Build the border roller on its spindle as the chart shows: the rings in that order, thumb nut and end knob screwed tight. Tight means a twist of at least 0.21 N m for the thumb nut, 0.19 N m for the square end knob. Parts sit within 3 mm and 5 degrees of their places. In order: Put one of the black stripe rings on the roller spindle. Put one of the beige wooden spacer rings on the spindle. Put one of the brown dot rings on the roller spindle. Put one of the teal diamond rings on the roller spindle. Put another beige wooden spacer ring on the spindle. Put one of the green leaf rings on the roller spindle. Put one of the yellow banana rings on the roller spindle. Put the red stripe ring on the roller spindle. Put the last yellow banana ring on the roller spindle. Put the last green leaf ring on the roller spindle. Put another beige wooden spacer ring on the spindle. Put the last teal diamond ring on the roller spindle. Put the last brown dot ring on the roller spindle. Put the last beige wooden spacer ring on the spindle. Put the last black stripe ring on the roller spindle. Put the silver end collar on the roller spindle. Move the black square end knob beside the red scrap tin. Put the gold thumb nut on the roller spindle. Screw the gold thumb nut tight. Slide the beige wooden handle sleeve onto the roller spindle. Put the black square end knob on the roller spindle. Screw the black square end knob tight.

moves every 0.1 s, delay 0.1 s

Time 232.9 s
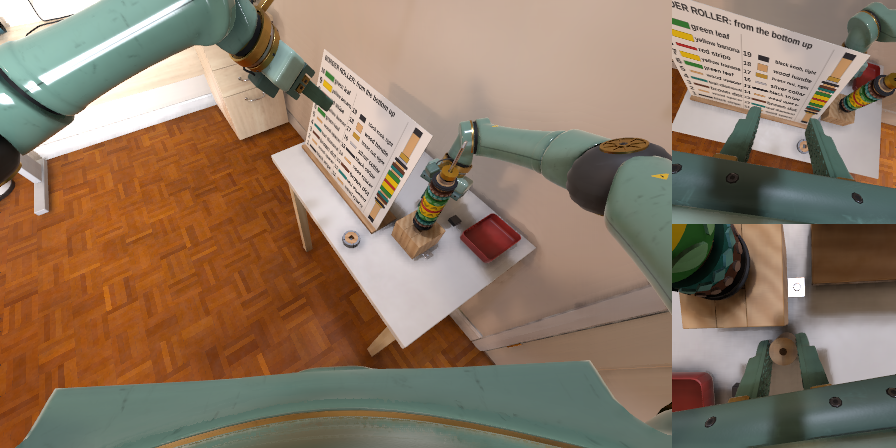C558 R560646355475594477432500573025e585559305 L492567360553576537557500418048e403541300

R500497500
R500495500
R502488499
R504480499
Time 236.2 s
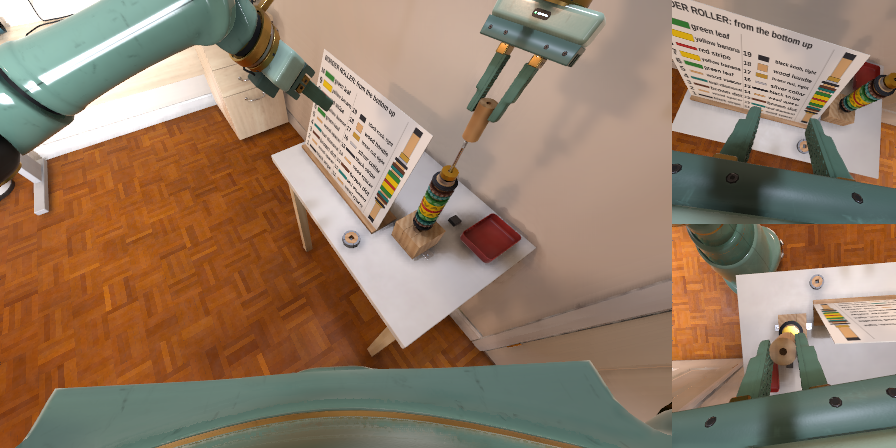C558 R552560336475594478433500574025e608510290 L492567360553576537557500418048e403541300

hold
hold
hold
R500503500
R500507501
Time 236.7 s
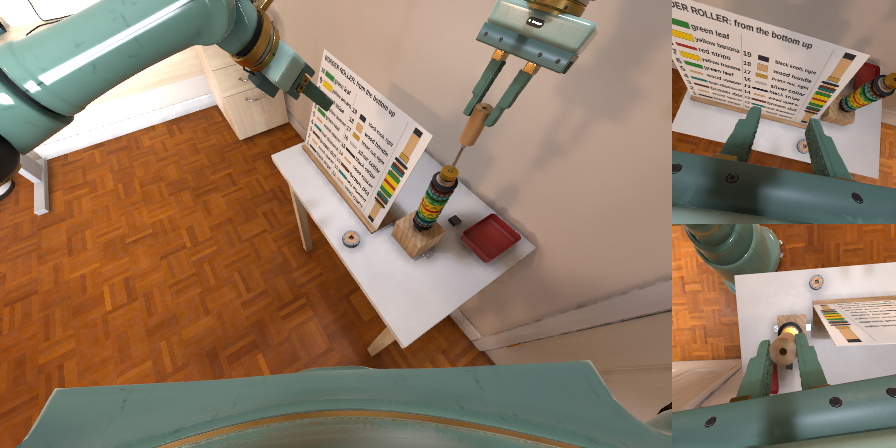C558 R551560336475594478433499574025e609510291 L492567360553576537557500418048e403541300

R500513500
R500520500
R500528499
R500532499
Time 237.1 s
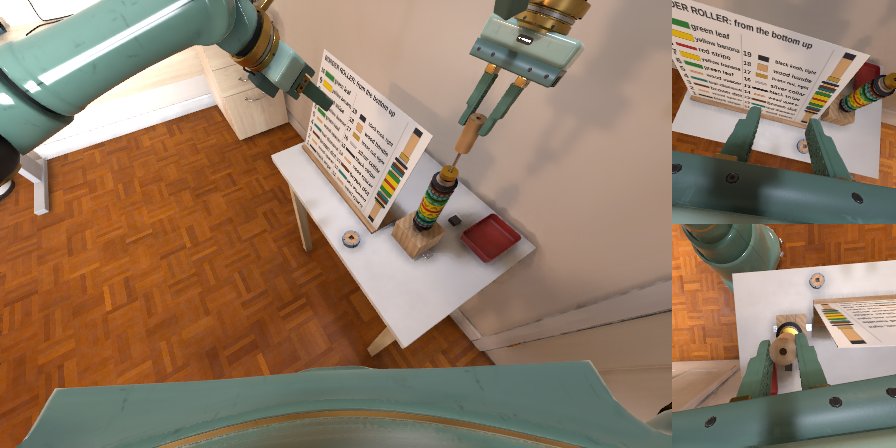C558 R551568337475594478433500574025e609514292 L492567360553576537557500418048e403541300

R500527500
R500518500
R500509499
hold
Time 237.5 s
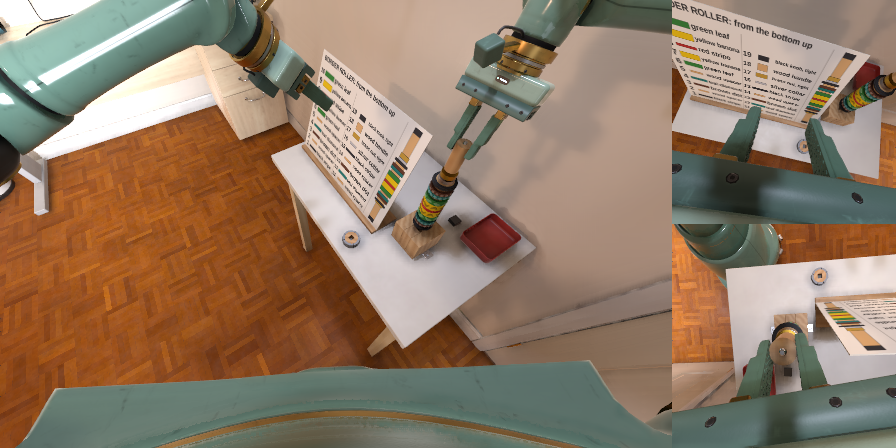C558 R551578337475594478433500574025e610518292 L492567360553576537557500418048e403541300

hold
hold
R500500500500500500518
R500499500
R500492499
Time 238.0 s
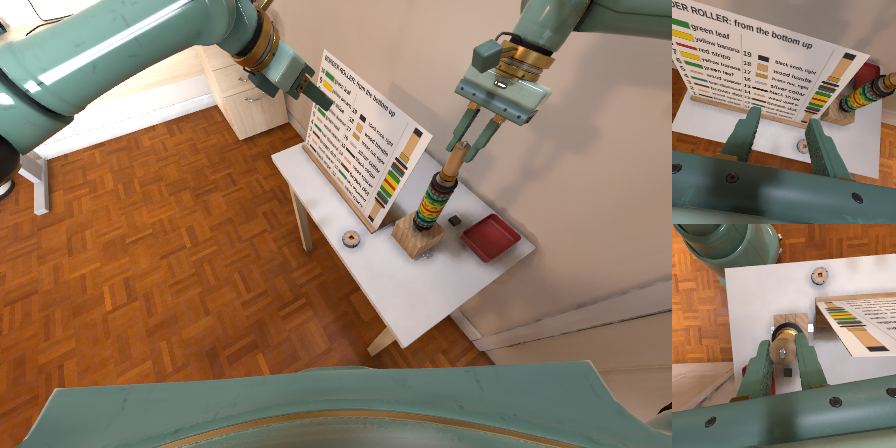C558 R551578337474594478433500574043e610518292 L492567360553576537557500418048e403541300

R501486500
R506491503500502500500
R512503508500504500500
R517522512500505499500
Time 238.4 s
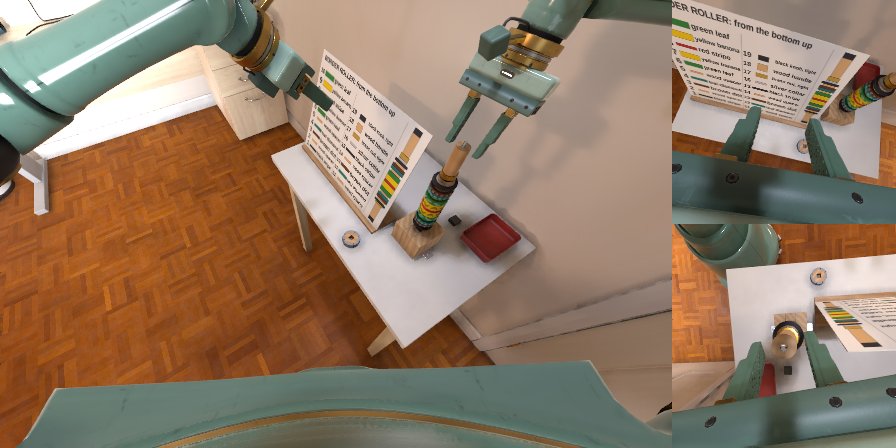C558 R553575338474594478435499576043e611518292 L492567360554576537557500418048e403541300

R521536514501506499500e503514501
R522543514501506499500e502516502
R522544513501506499500
R521545514502506498500
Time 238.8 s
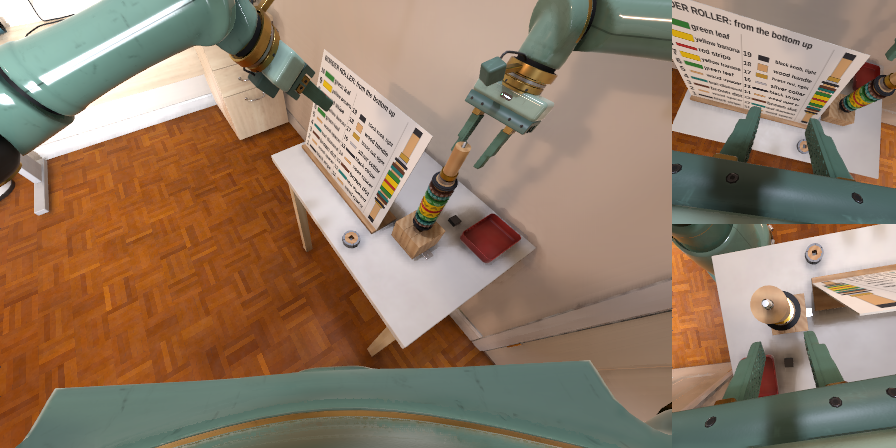C558 R563593345473595481442500582043e611525293 L492567360553576537557500418048e403541300

R521545514502505497500
R520546513503505497500
R519546513503505496500
R519547512504504495500
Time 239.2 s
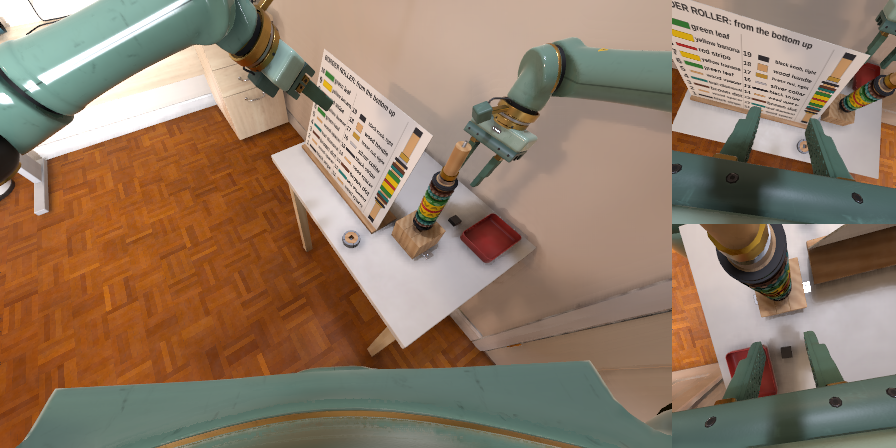C558 R572613351476596486449500586043e609534295 L492567360553576537557500418048e403541300

R519548510505503493500
R519548506506503491500
R518547503506502489500
R515542498507502489500
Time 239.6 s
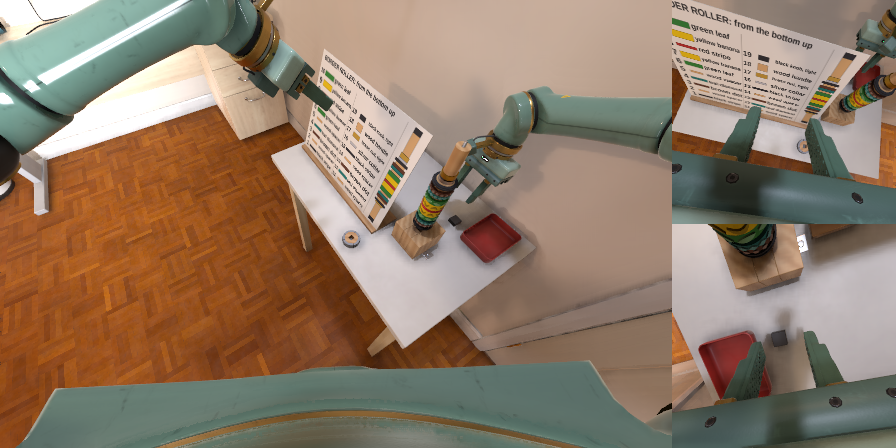C558 R579632354486599492452500588043e606544297 L492567360553576537557500418048e403541300

R511535495507501489500
R507525494505500492500
R503516496503500496500
R501508498
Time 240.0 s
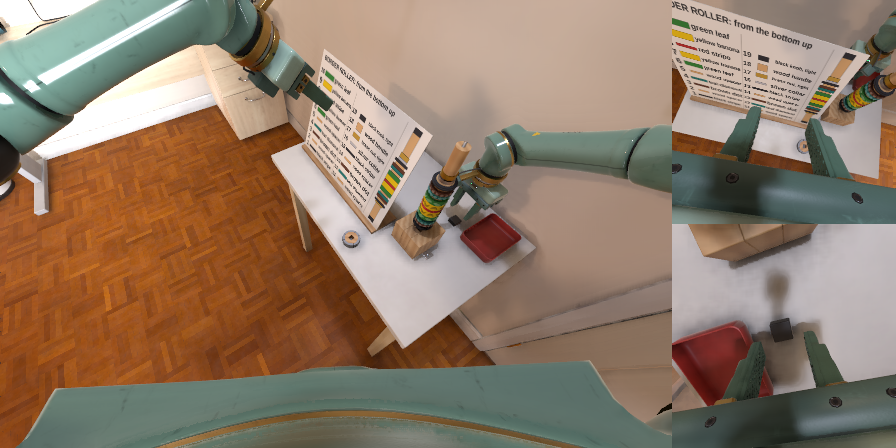C558 R583646352499600500453500588043e605549297 L492567360553576537557500418048e403541300

hold
hold
hold
hold
R500515500500499500500
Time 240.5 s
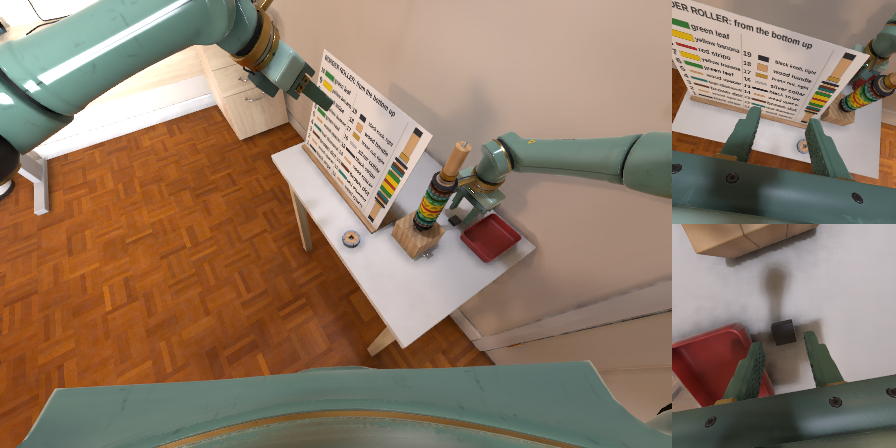C558 R583647352499600500453499588043e605549297 L492567360553576537557500418048e403541300

R501528500
R500523499
R500510500
R500503499
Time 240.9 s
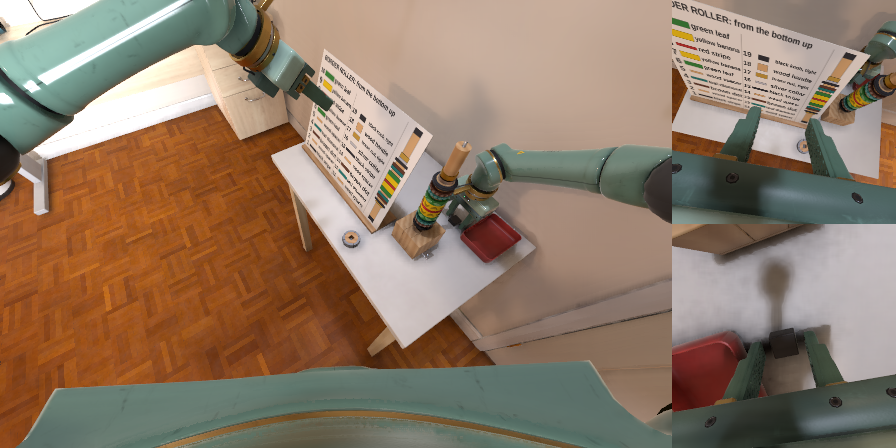C558 R583655352499600500452500588043e601555298 L492567360553576537557500418048e403541299

hold
hold
R500499500500500500460
R500499500500500500460
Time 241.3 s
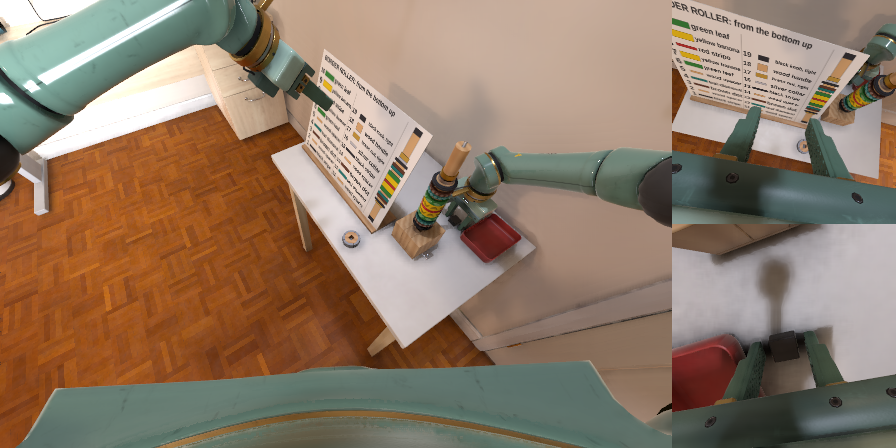C558 R584656352499600500452499588042e601556298 L492567360553576537557500418048e403541300

R500499500500500500472
hold
hold
R500496500
R500492500
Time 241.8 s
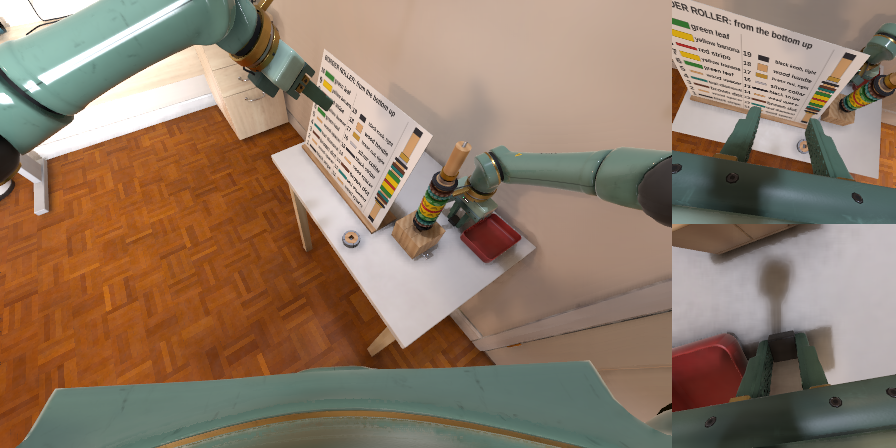C558 R584655352499600500452500588025e601555298 L492567360553576537557500418048e403541300

R501484501
R502477503500499500500
R504468507500497500500
R505461510500494500500
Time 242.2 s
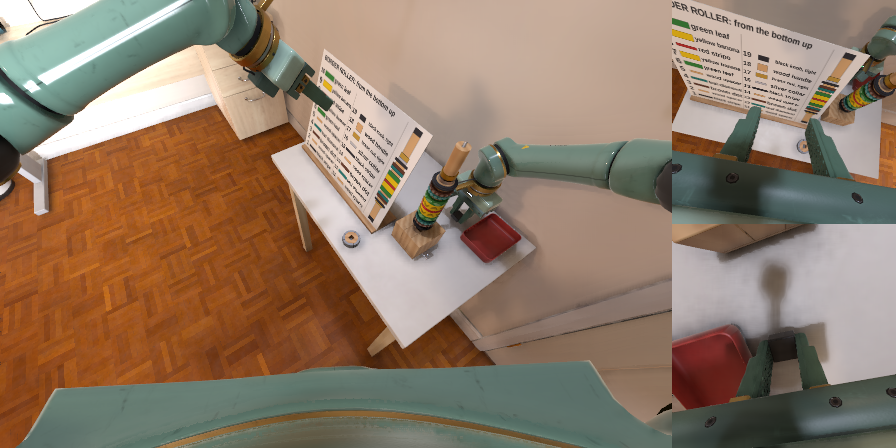C558 R585646354499600501450499587025e604549297 L492567360553576537557500418048e403541300

R502455510500490500500e504471503
R498451509499487500500e503469501
R492449505499485499500
R488450501499484500500
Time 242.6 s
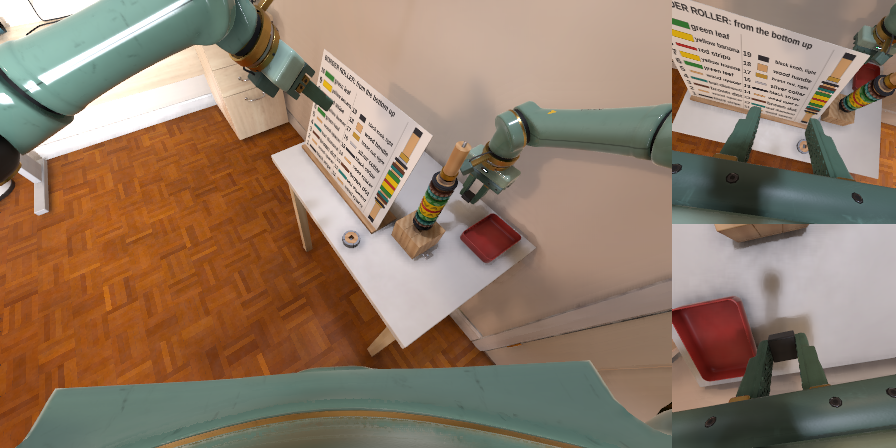C558 R584628357499600501438499578025e607537297 L492567360553576537557500418048e403541300

R486451499500483500500
R484451497500483500500
R482451494499483500500
R481452492499483500500
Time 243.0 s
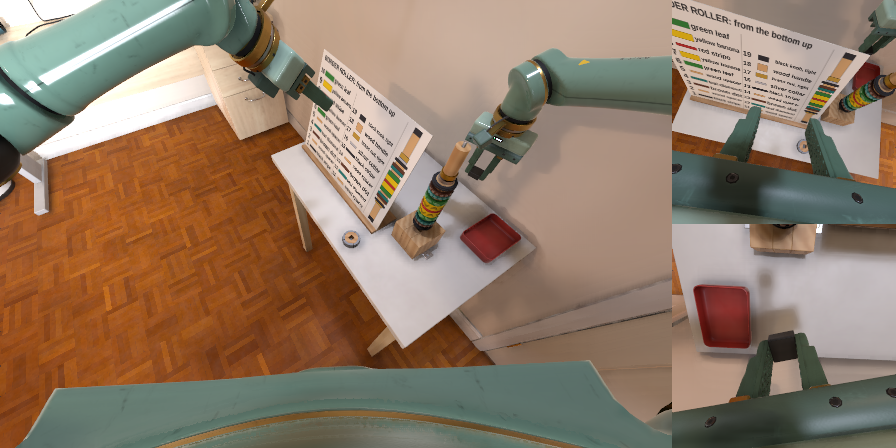C558 R578607357500600501420499560025e608525295 L492567360553576537557500418048e403541300

R480453490499483500500
R478454489499484500500
R477455487500484500500
R476457484500484500500
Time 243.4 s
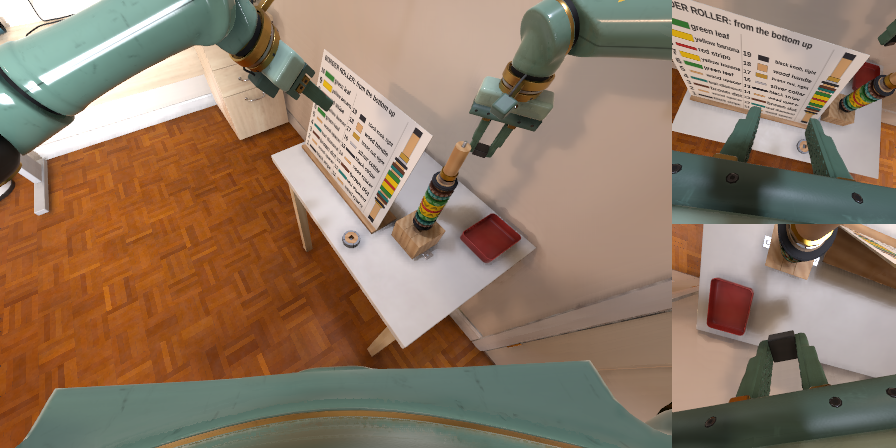C558 R568584352500600501407499536025e608514292 L492567360553576537557500418048e403541300

R474458481499484500500
R473461480499484500500
R475467480499486500500
R478474481499488500500
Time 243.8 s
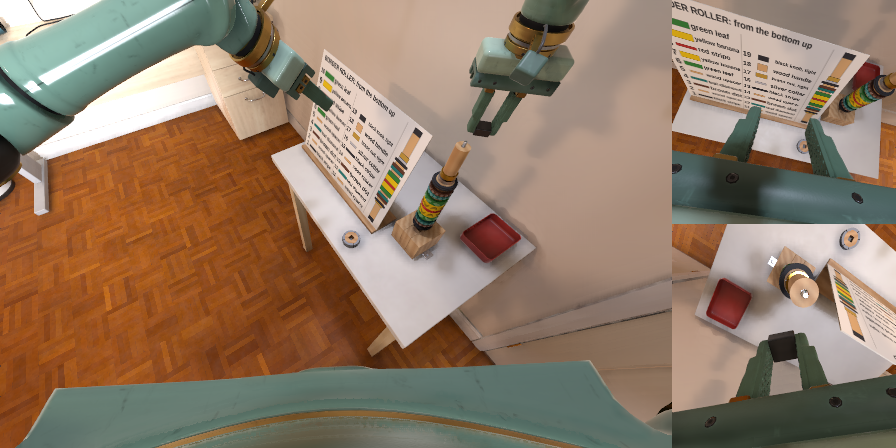C558 R559570345500600501401500517025e607505290 L492567360553576537557500418048e403541300

R483485485500491500500
R489494490500495500500
R494499495
R498500498499499500500
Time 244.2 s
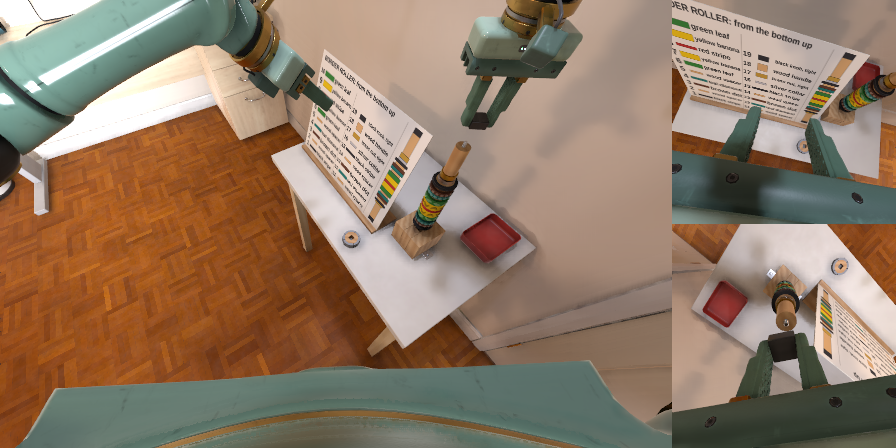C558 R553564339500600501400500506025e605503290 L492567360553576537557500418048e403541300

hold
hold
R499506497
R498512494
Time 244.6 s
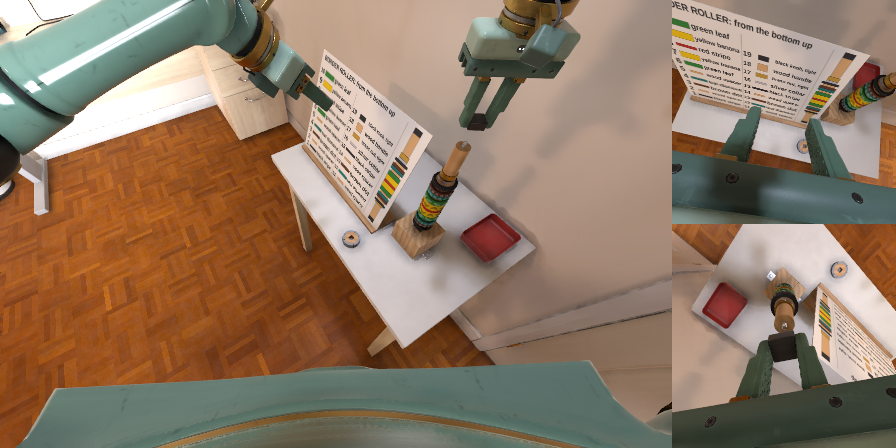C558 R553565339500600500400500505025e605503290 L492567360553576537557500418048e403541300

R499513495e502503500
R499511497
R499506498
hold
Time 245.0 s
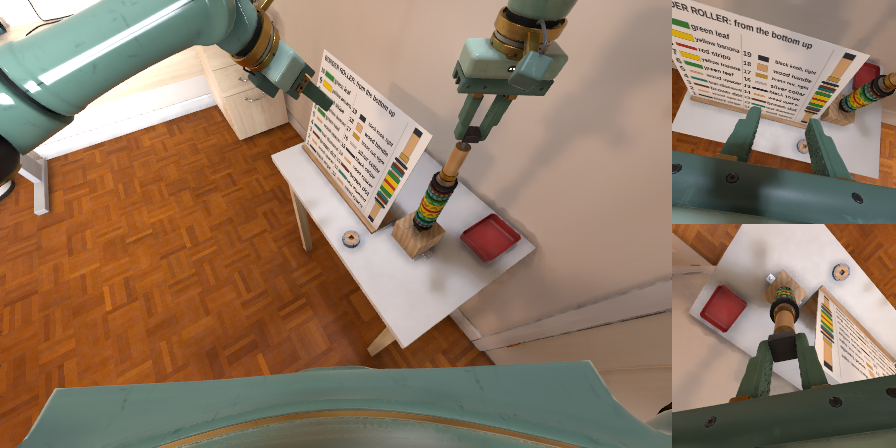C558 R552570337500600500400500505025e606505290 L492567360553576537557500418048e403541300

hold
R501502499
R501505500
R500506500
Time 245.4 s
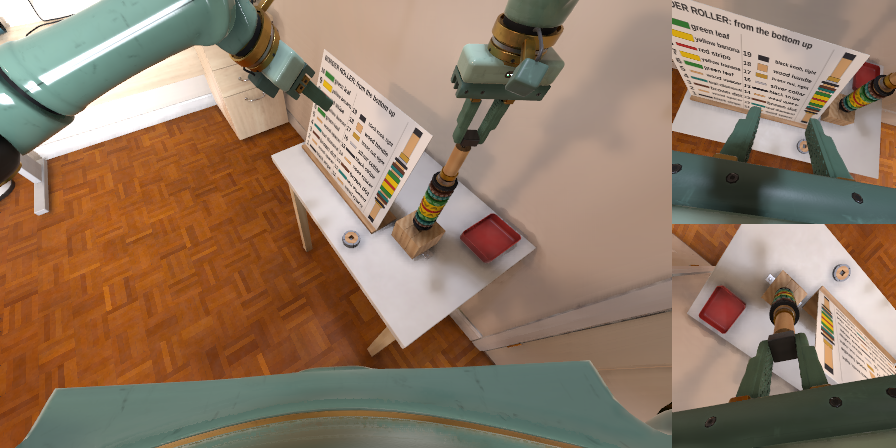C558 R552571337500600500400500505025e606505290 L492567360553576537557500418048e403541300

R500505500
R500503499
hold
hold
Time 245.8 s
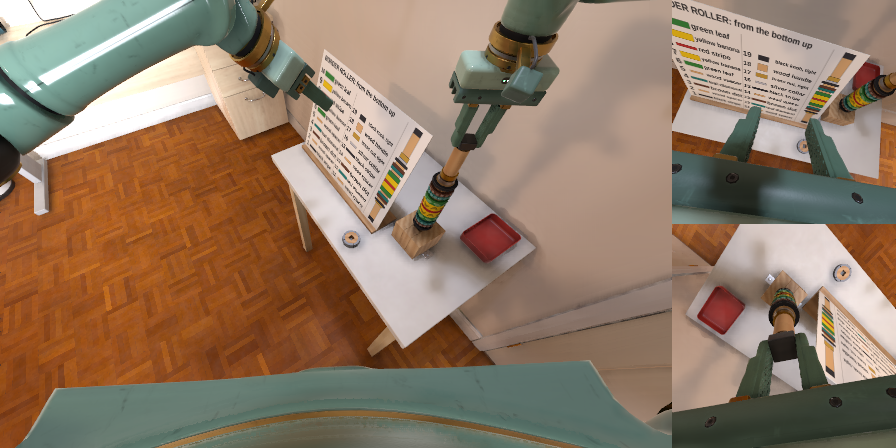C558 R552573337500600500400500505025e606506291 L492567360553576537557500418048e403541300

hold
R500501500501523500500
R500500499501546500500
R501500499500554500500
R501500500500554500500
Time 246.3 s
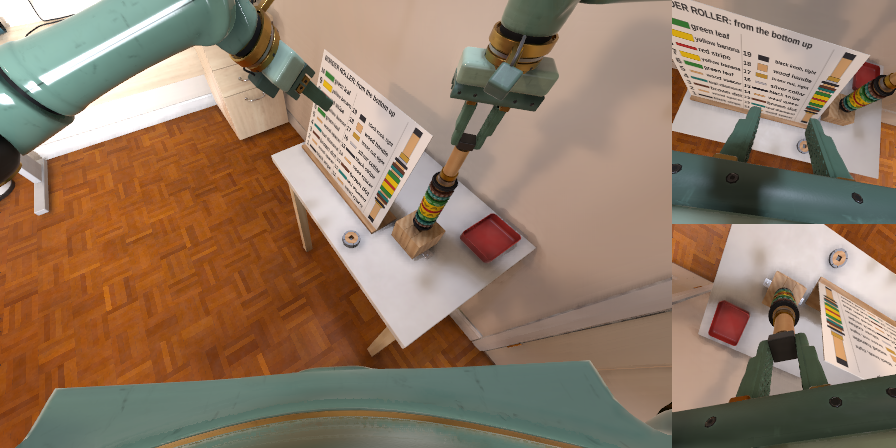C558 R552573337500600500412500547025e607507291 L492567360553576537557500418048e403541300

R500500499500554500500
R500500499500555500500e501502500
R500501499500555500500
R500501499500555500500
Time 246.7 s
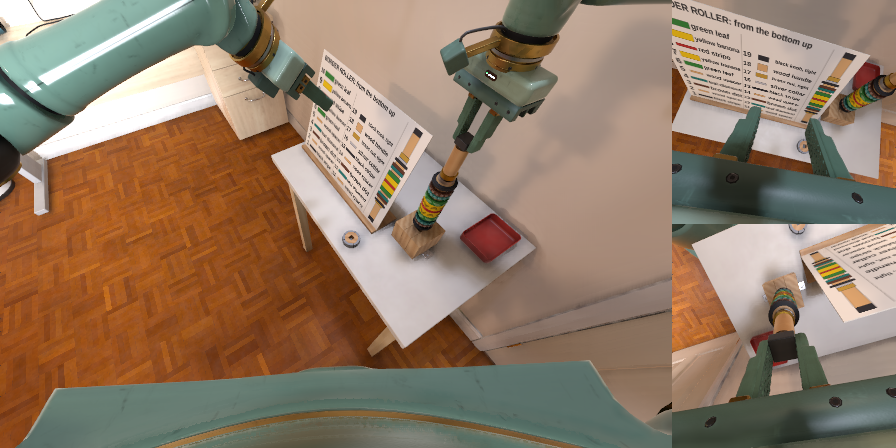C558 R552572337500600500484500599025e607508291 L492567360553576537557500418048e403541300

R500501499500555500500
R500501499500554500500
R500501499500554500500e500500500
R499501499500555500500
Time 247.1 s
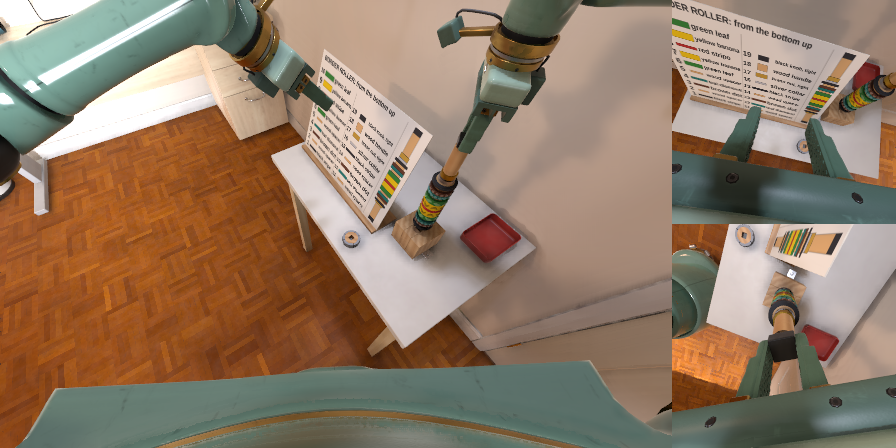C558 R552572337500600501552500585025e608510291 L492567360553576537557500418048e403541300

R499501500500555500500
R500501500500554500500
R500501500500554500500
R500501499500555500500
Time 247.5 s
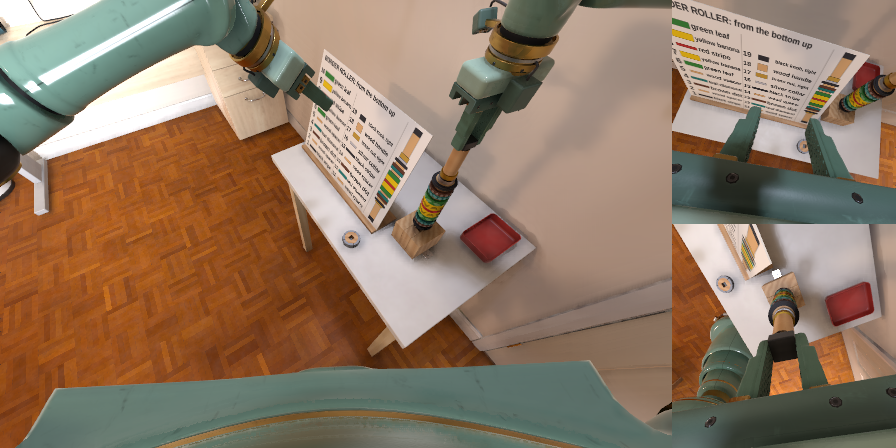C558 R552573337500600501600500510025e608511291 L492567360553576537557500418048e403541300

R500501500500555500500
R500501500500555500500
R500501500500555500500
R500501500500554500500
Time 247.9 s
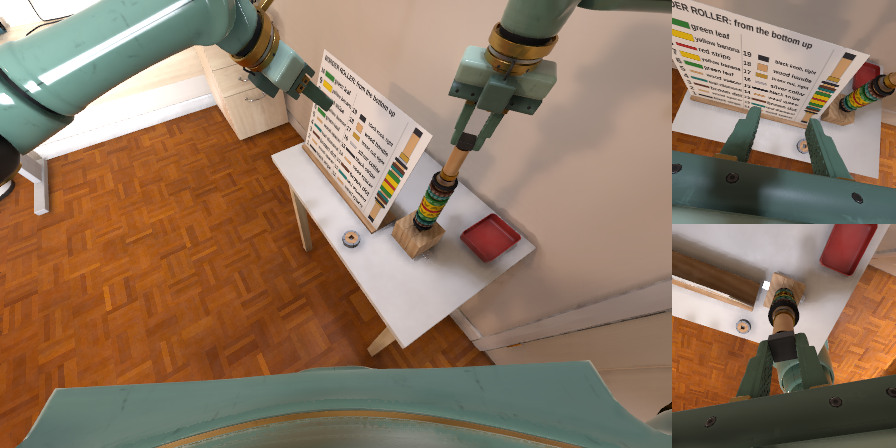C558 R552573337500600501581500442025e609514292 L492567360553576537557500418048e403541300

R500501500500554501500
R500501500500555501500e501503500
R500501500500555500500
R500501500500554500500
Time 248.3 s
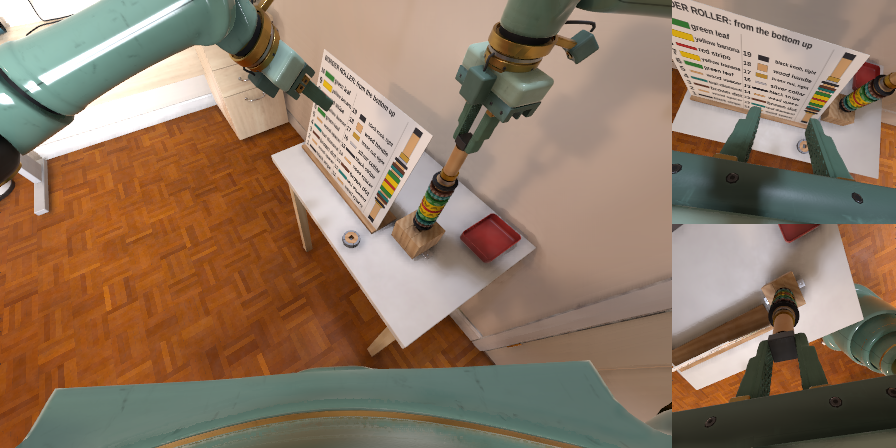C558 R552572337500600500503500400025e609515292 L492567360553576537557500418048e403541300

R501500500500554501500
R501500500500553501500
R500500500500541500500
R499500499500527500500
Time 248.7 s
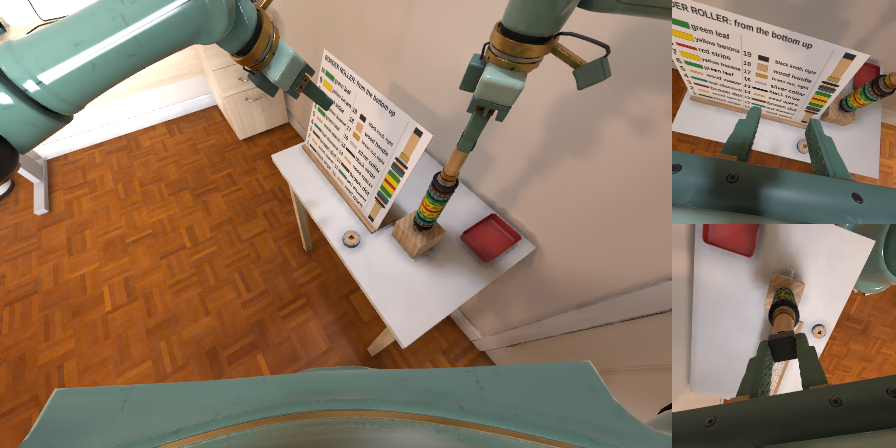C558 R552572337500600500439500420025e609518293 L492567360553576537557500418048e403541300

R500500499500514500500
hold
hold
hold
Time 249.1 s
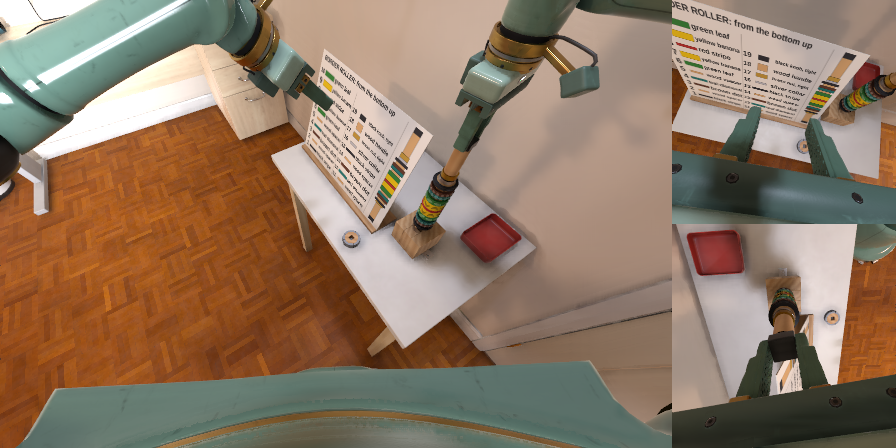C558 R552572337500600500426500433025e609518293 L492567360553576537557500418048e403541300

R500500500500500500517
hold
hold
R499500499
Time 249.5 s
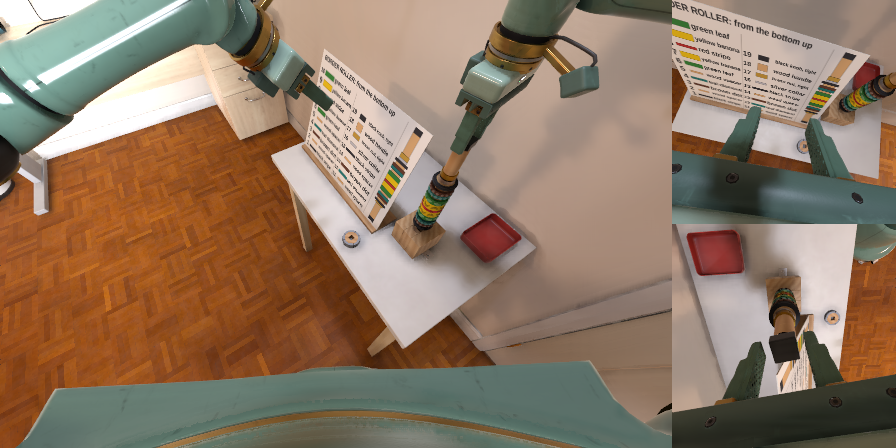C558 R552573337500600500426500433042e609518293 L492567360553576537557500418048e403541300

R499500499500488500500
R500499499500466500500
R500499499501450500500
R500499499500445500500
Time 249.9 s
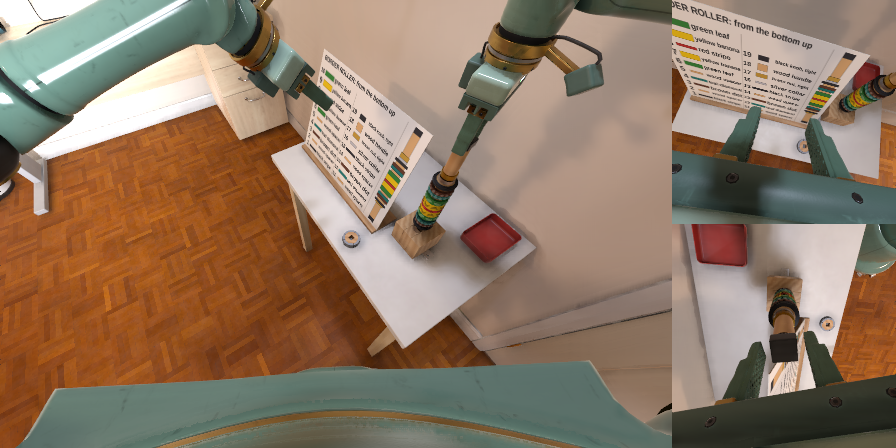C558 R552573337500600500452500412042e609517293 L492567360553576537557500418048e403541300

R500499499500445500500e499491498
R500499500500445500500
R500499499500445500500
R500500499500445500500
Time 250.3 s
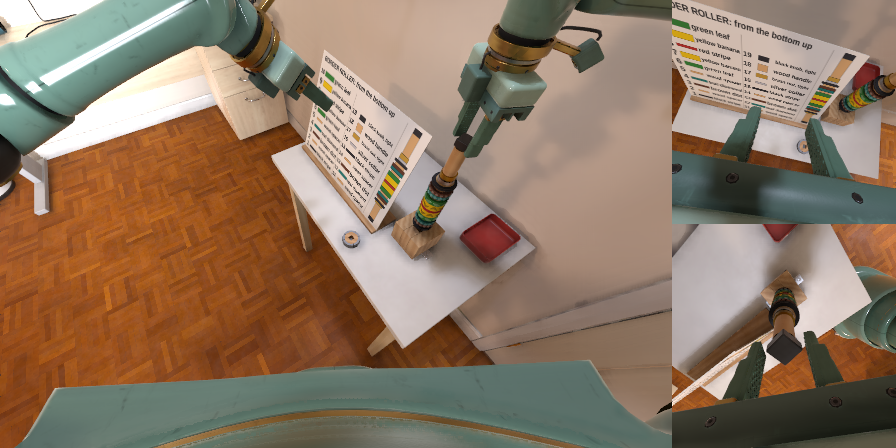C558 R552573337500600500533500405042e609515293 L492568360553576537557500418048e403542300

R500499500501445500500
R500499500501445500500
R501499499500445500500
R500499499500445500500
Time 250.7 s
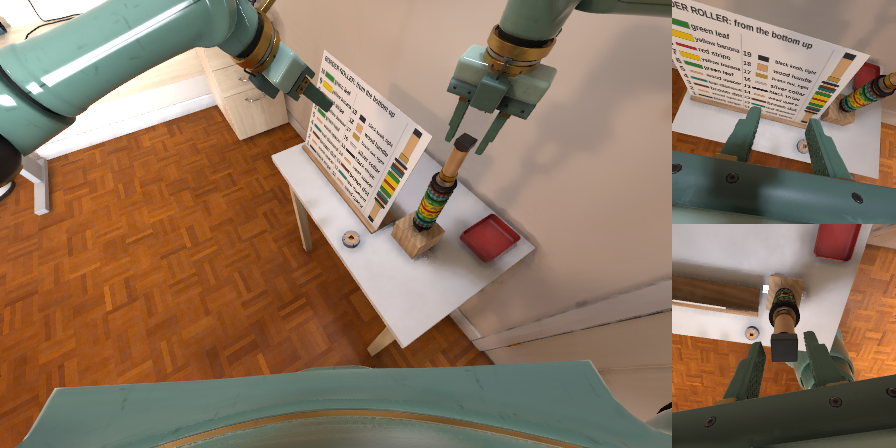C558 R552573337500600500595500470042e609513292 L492568360553576537557500418048e403542300

R500500500500445500500
R500500499500445500500
R500499499500445500500e498492498
R500499499500445500500
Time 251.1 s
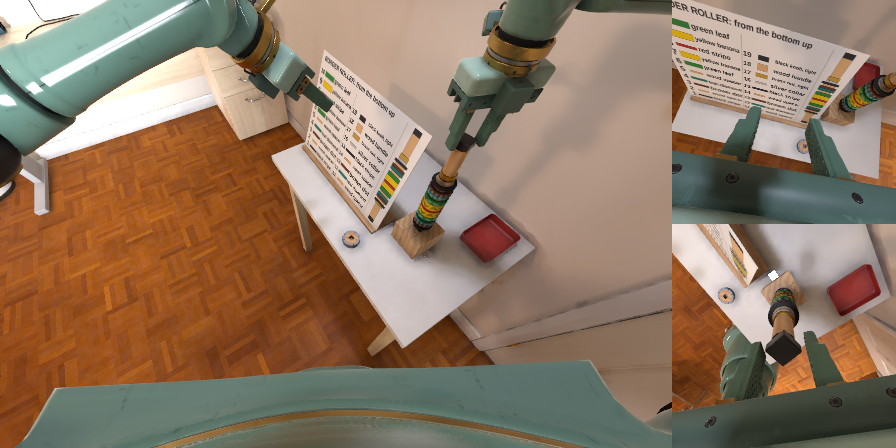C558 R552573337500600500587500550042e608511291 L492567360553576537557500418048e403542300

R500499500500445500500
R500499500500445500500
R500499499501446500500
R500499499501446500500
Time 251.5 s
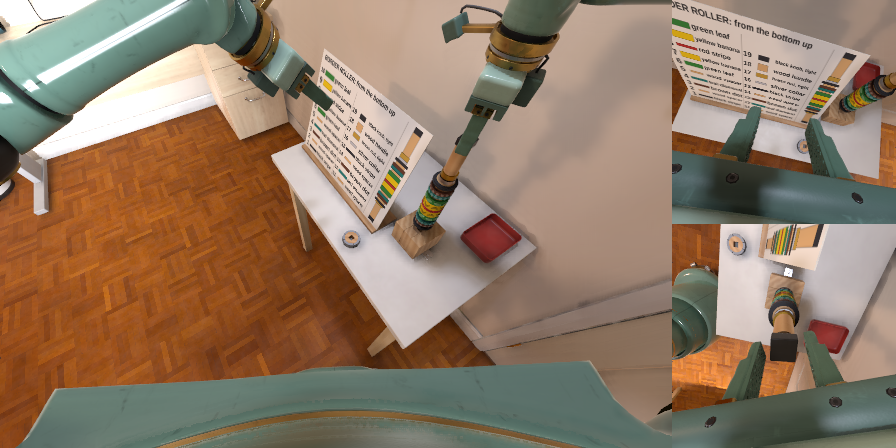C558 R552572337500600501523499597042e607509291 L492567360553576537557500418048e403541300

R500499500500445500500
R500500500499445500500
R500500500500452500500
R500499499500465500500
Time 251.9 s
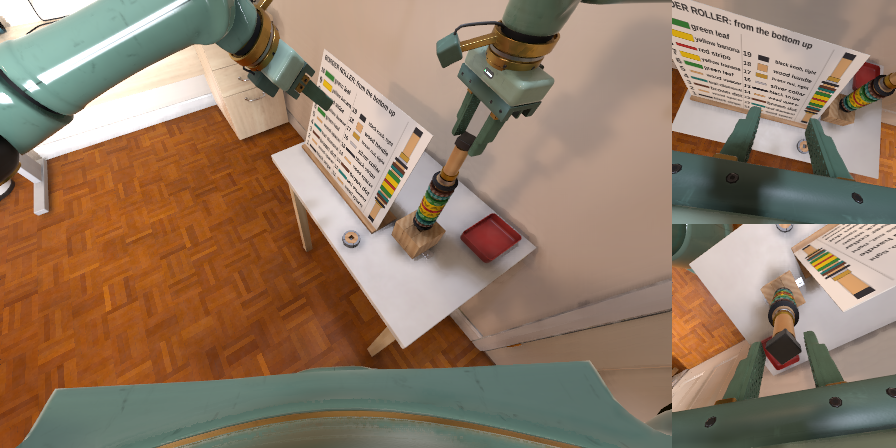C558 R552572337500600501447499585042e607508291 L492567360553576537557500418048e403541300

R500499499500480500460
R500499500500492500460
R500500500500498500475
hold
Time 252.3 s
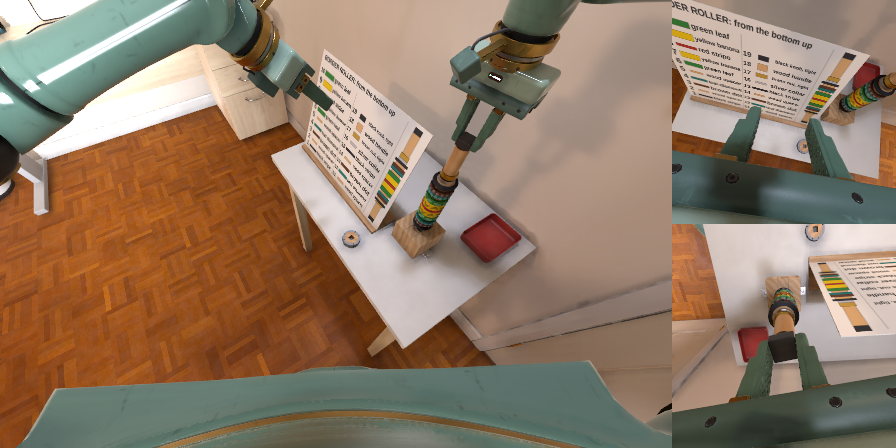C558 R552572337500600500432500574025e607507291 L492567360553576537557500418048e403541300

R500500499500513500500
R500500499500535500500e499498500
R500500499500550500500
R500500499500555500500
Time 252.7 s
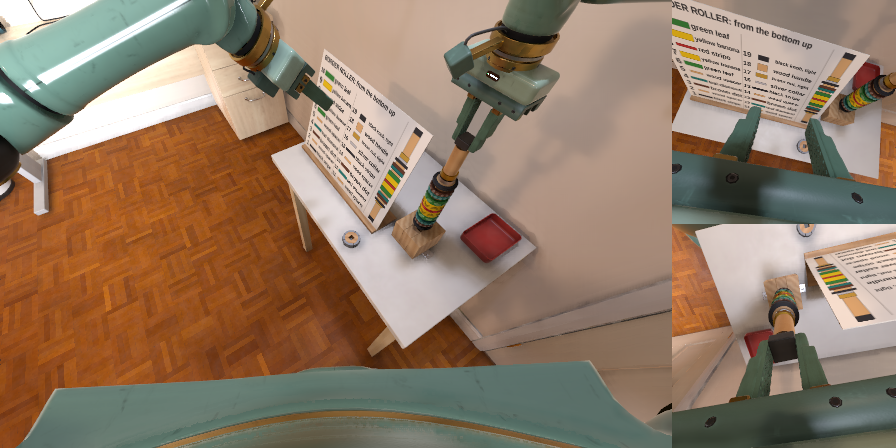C558 R552572337500600500461500592025e607507291 L492567360553576537557500418048e403541300

R500500500500556500500
R500500500500556500500
R500500499500556500500
R500500499500556500500
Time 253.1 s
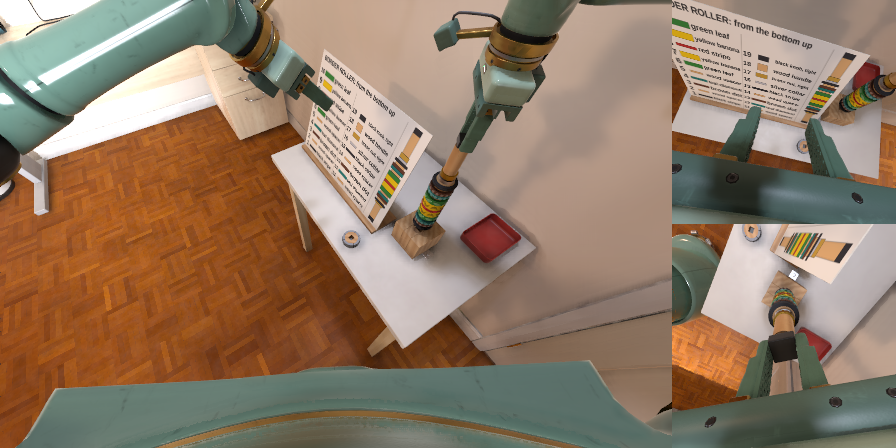C558 R552572337500600500542500591025e608509291 L492567360553576537557500418048e403541300

R500500499500556500500
R500500499500555500500
R500500500500555500500e501502500
R500500500500556500500
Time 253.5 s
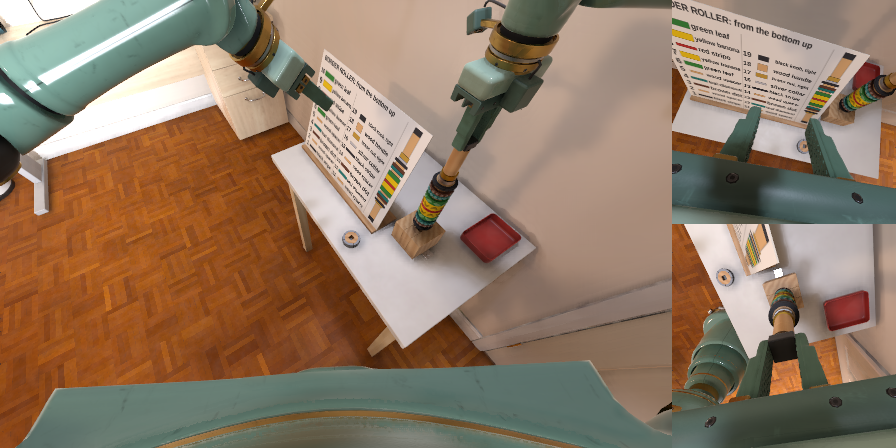C558 R552572337500600501595500530025e608511291 L492567360553576537557500418048e403541300

R500500499500556500500
R500500499500556500500
R500500500500556500500
R500500500500555500500
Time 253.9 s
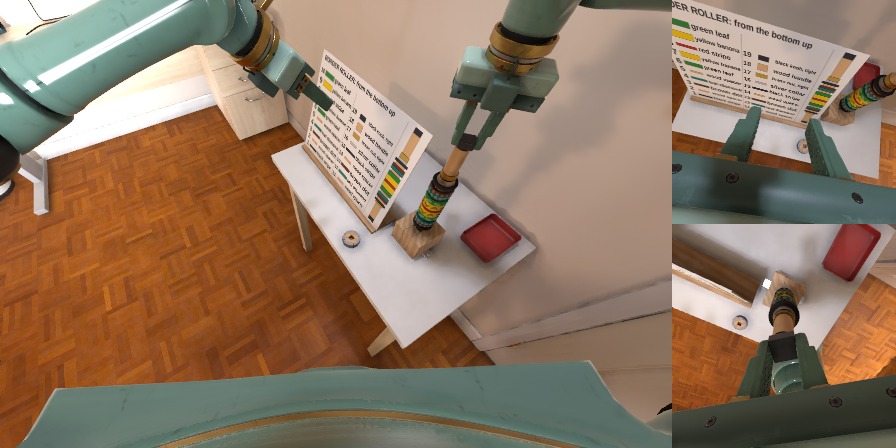C558 R552572337500600501586500449025e609513292 L492567360553576537557500418048e403541300

R500500499500555500500
R500500499500556500500e500503501
R500500499500556500500
R500500500500556500500
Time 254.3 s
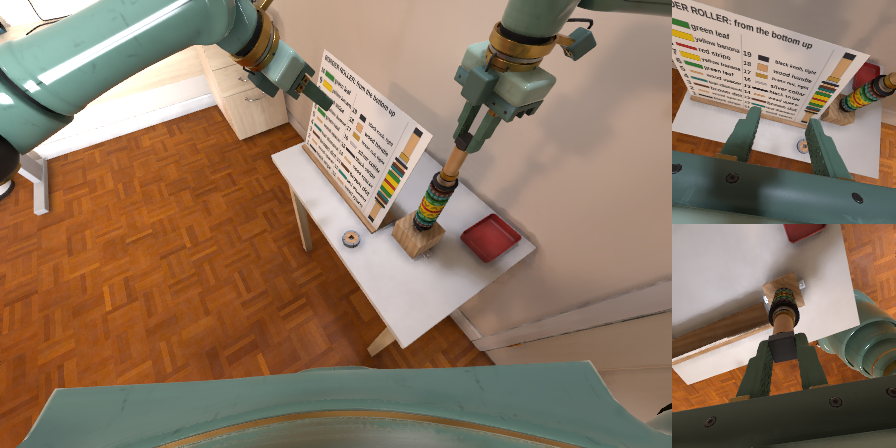C558 R552572337500600500520500402025e609515292 L492567360553576537557500418048e403541300

R500500500500556500500
R500500500500556500500
R500500499500548500500
R500500499500534500500
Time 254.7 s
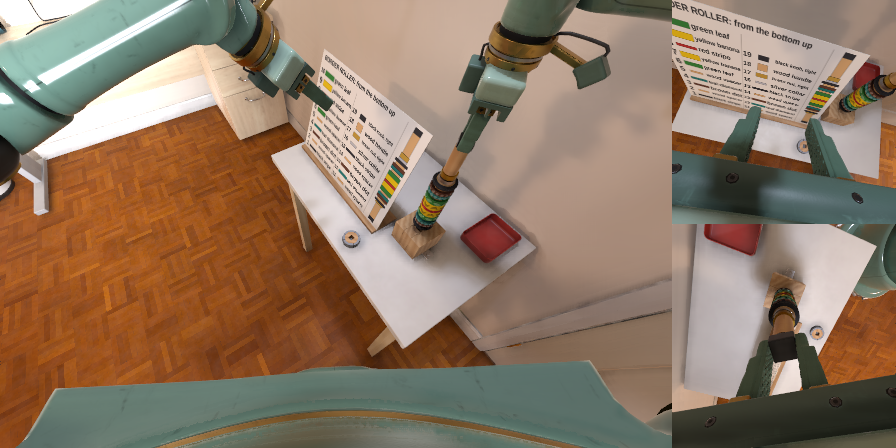C558 R552572337500600500441500419025e609518293 L492567360553576537557500418048e403541300

R500500499500520500500e500499500
R500500500500509500500
hold
hold
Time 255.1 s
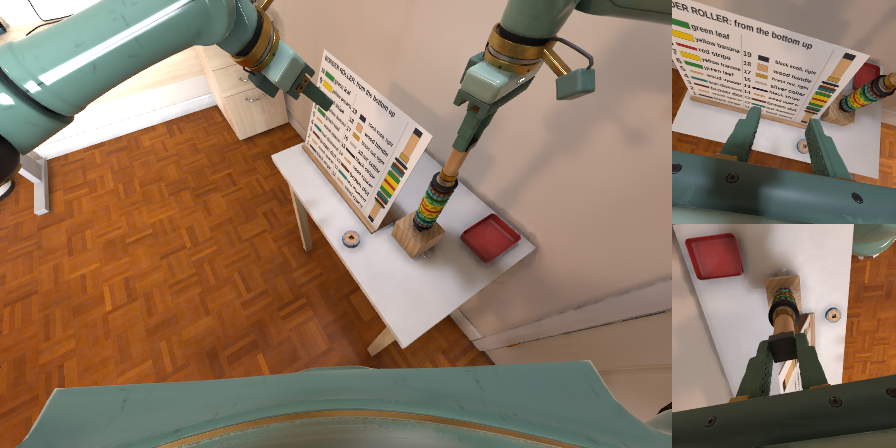C558 R552573337500600500422500437025e609518293 L492567360553576537557500418048e403542300

hold
R500500499500500500517
hold
hold
